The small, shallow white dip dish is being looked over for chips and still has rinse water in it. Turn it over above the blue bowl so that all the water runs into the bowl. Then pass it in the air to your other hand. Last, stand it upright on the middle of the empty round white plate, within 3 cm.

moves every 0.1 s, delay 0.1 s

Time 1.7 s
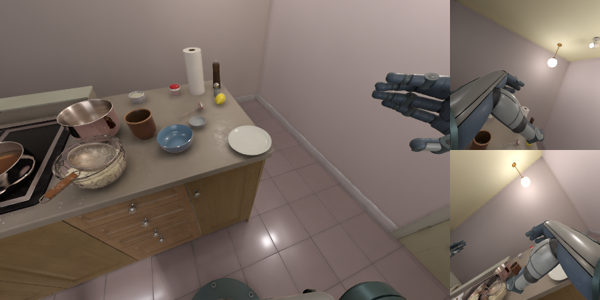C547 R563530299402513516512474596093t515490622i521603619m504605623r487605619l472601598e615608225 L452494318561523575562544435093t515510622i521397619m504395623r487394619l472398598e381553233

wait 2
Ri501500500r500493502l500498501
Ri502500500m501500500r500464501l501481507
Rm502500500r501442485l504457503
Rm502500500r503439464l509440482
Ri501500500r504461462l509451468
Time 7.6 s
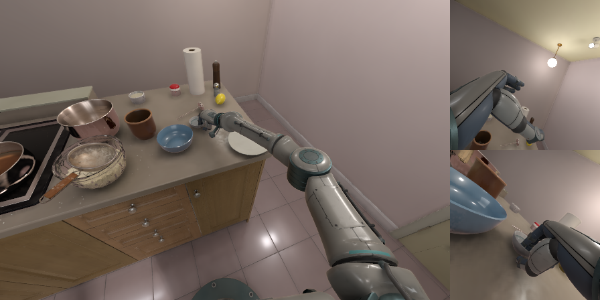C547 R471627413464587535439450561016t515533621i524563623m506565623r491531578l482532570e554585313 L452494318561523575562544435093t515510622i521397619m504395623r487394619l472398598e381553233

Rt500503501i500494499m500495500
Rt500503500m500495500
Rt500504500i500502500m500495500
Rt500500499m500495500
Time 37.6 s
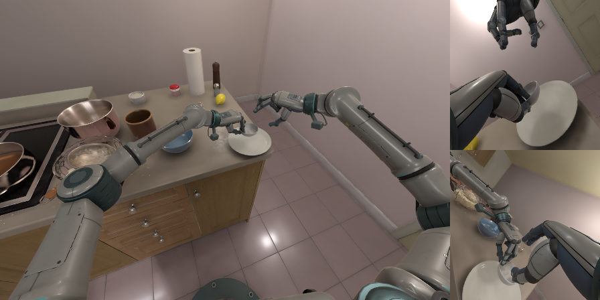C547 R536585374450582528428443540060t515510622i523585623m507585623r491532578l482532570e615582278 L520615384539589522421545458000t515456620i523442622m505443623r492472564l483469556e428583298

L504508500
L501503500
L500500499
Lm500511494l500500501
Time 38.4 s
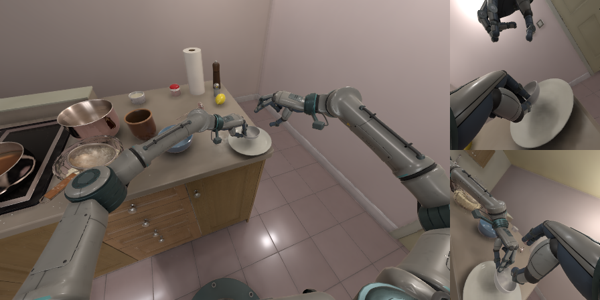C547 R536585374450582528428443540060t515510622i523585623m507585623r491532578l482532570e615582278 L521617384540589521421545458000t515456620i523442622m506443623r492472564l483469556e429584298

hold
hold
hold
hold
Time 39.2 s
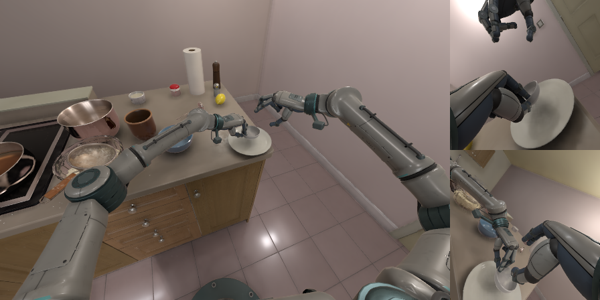C547 R536585374450582528428443540060t515510622i523585623m507585623r491532578l482532570e615582278 L521617384540589521421545458000t515456620i523442622m506443623r492472564l483469556e429584298

hold
L500505500501500499500
L499510500502500499500
L499513499502500499500
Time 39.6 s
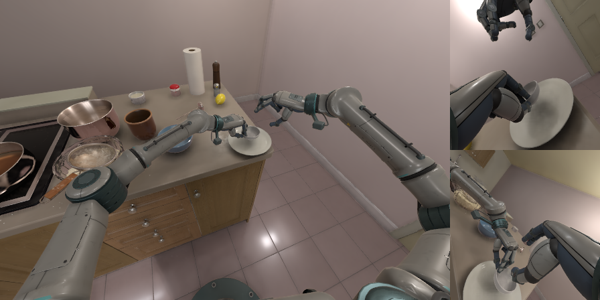C547 R536585374450582528428443540060t515510622i523585623m507585623r491532578l482532570e615582278 L521619384540589522421546458000t515456620i523442622m506443623r492472564l483469556e429586298

L499513499502500500500
L500513499502500500500
L500510499502500499500
L500506499
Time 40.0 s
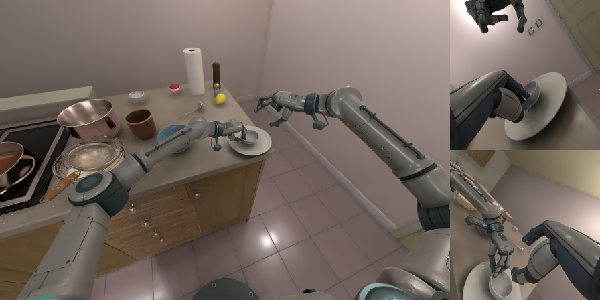C547 R536585374450582528428443540060t515510622i523585623m507585623r491532578l482532570e615582278 L521625384541588525422547460000t515456620i523442622m506443623r492472564l483469556e429589297

hold
hold
hold
hold
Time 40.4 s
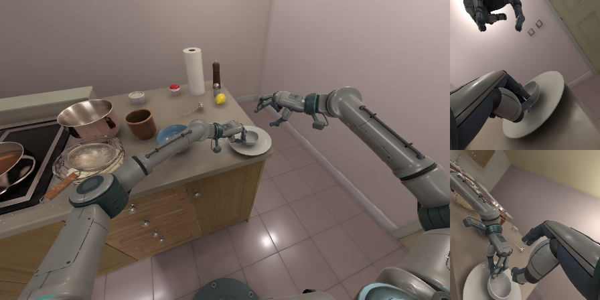C547 R536585374450582528428443540060t515510622i523585623m507585623r491532578l482532570e615582278 L521625384541588525422548460000t515456620i523442622m506443623r492472564l483469556e429590297

hold
hold
L500499500t502492497i499503499m500507497r500500499
L500498500t500499500i500501500m500501500r500500499l501500500
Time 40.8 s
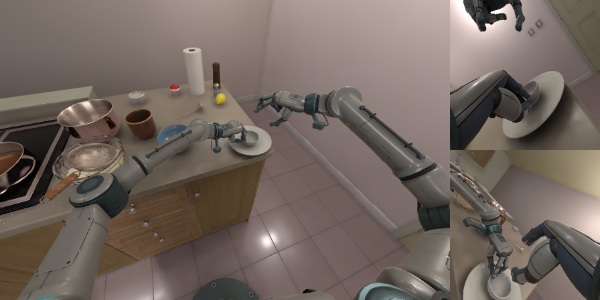C547 R536585374450582528428443540060t515510622i523585623m507585623r491532578l482532570e615582278 L521625384541588525422548460000t515456620i523442622m506443623r492472564l483469556e429590297

L500498500t500502500i500498500m500498500r500500499l500500499
L500498500t500504500i500496501m499496500r499500500l499500500
L500497500t500509500i500492501m500492499r500500502l500500502
L499495500t500514501i500491501m500490500r500501505l501501506
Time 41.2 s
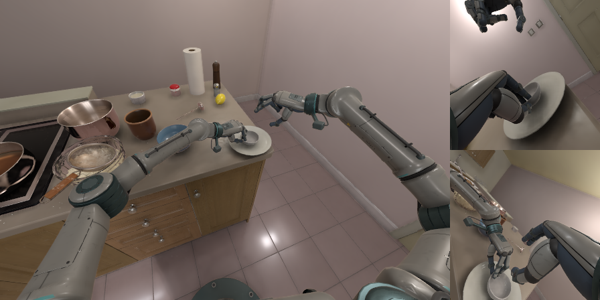C547 R536585374450582528428443540060t515510622i523585623m507585623r491532578l482532570e615582278 L521624384541588525422548460005t515460620i523439622m506440623r491472564l482469556e429589297

L497492499t500511501i500494500r500498509l501501508
L495486497t500507501m500497500r500499507l500499507
L490478495l500499505
L485472492501501499500t500506501i501495500m500496500r500499503
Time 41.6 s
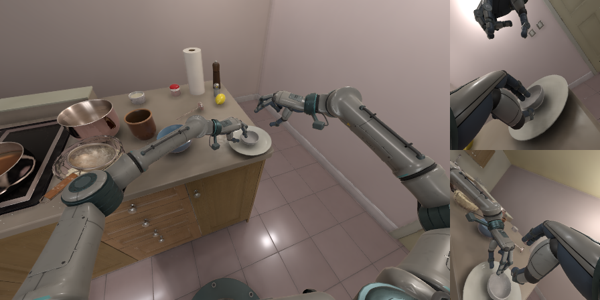C547 R536585374450582528428443540060t515510622i523585623m507585623r491532578l482532570e615582278 L518618383541588525422548460025t515472621i523432623m506432623r492471573l482469564e425585296

L478470488501502496500t500517501i501484500m500484500r500499503l500499502e474496490
L472470486501502494500t500517500i500484500m500484500l500499502e470502486
L472475487501502494500r500498503l500498505
L476478488500502495500
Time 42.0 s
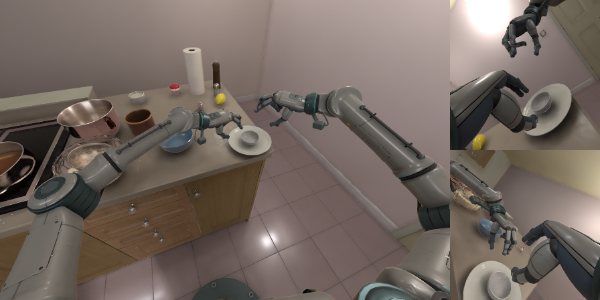C547 R536585374450582528428443540060t515510622i523585623m507585623r491532578l482532570e615582278 L509606378547585526424553462055t515487622i524418623m506417623r492470576l482469567e416584293

L484485491500502496500l500499502
L490490494l500500502
L495496497500501499500l500500501
hold
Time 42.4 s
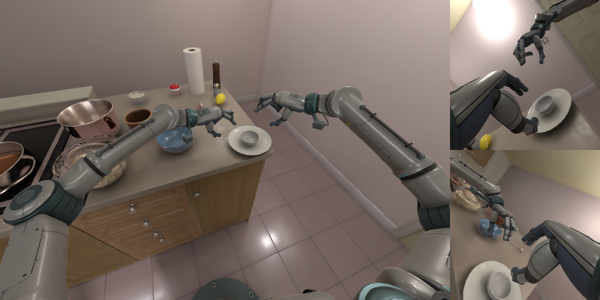C547 R536585374450582528428443540060t515510622i523585623m507585623r491532578l482532570e615582278 L502600374551582525426557465060t515490622i523415623m506415623r492468578l482468570e408584288

hold
hold
hold
hold
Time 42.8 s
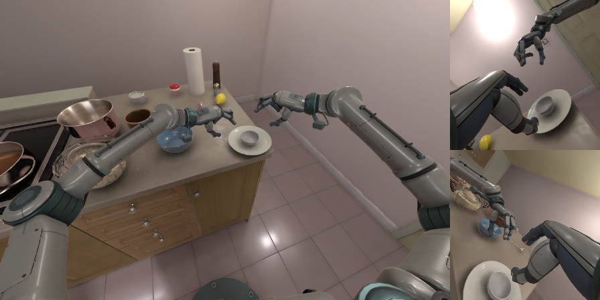C547 R536585374450582528428443540060t515510622i523585623m507585623r491532578l482532570e615582278 L502600374552582525426557465060t515490622i523415623m506415623r492468578l482468570e408584288

L500501501
hold
L500501500
hold
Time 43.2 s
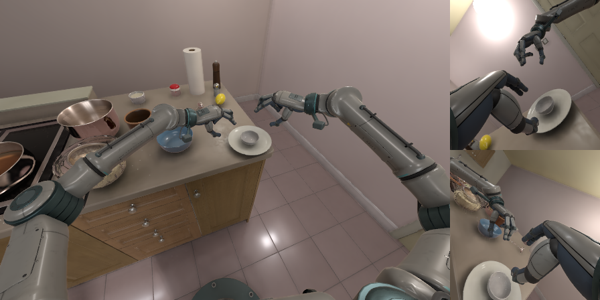C547 R536585374450582528428443540060t515510622i523585623m507585623r491532578l482532570e615582278 L502600375552582525426557465060t515490622i523415623m506415623r492468578l482468570e408584288

hold
hold
hold
hold
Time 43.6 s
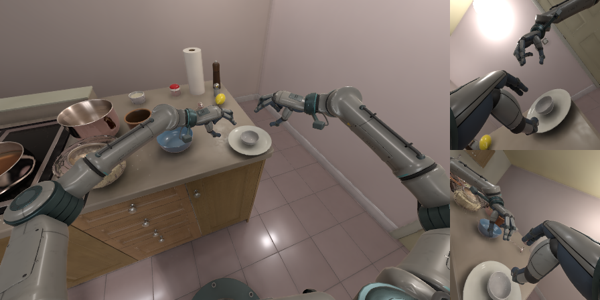C547 R536585374450582528428443540060t515510622i523585623m507585623r491532578l482532570e615582278 L502600375552582525426557465060t515490622i523415623m506415623r492468578l482468570e408584288

hold
hold
hold
hold
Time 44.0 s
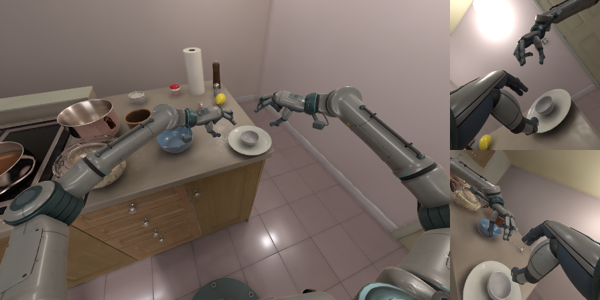C547 R536585374450582528428443540060t515510622i523585623m507585623r491532578l482532570e615582278 L502600375552582525426557465060t515490622i523415623m506415623r492468578l482468570e408584288

hold
hold
hold
hold
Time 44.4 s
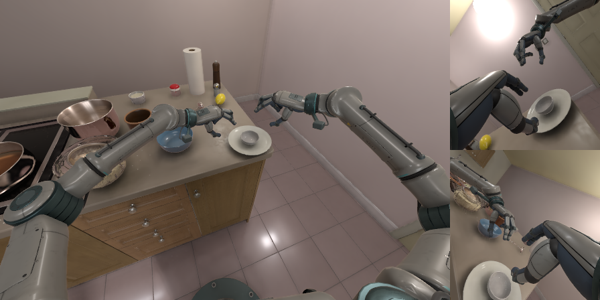C547 R536585374450582528428443540060t515510622i523585623m507585623r491532578l482532570e615582278 L502600375552582525426557465060t515490622i523415623m506415623r492468578l482468570e408584288

hold
hold
hold
hold
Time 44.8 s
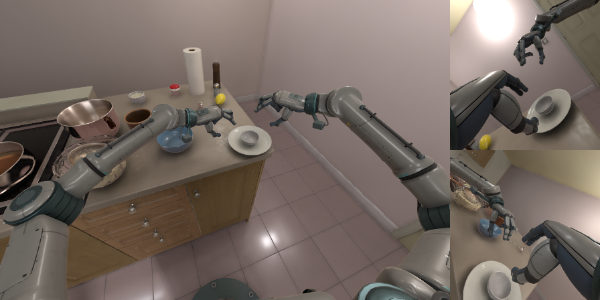C547 R536585374450582528428443540060t515510622i523585623m507585623r491532578l482532570e615582278 L502600375552582525426557465060t515490622i523415623m506415623r492468578l482468570e408584288

hold
hold
hold
hold
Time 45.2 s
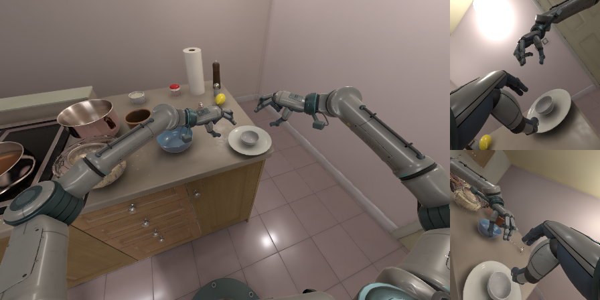C547 R536585374450582528428443540060t515510622i523585623m507585623r491532578l482532570e615582278 L502600375552582525426557465060t515490622i523415623m506415623r492468578l482468570e408584288

done
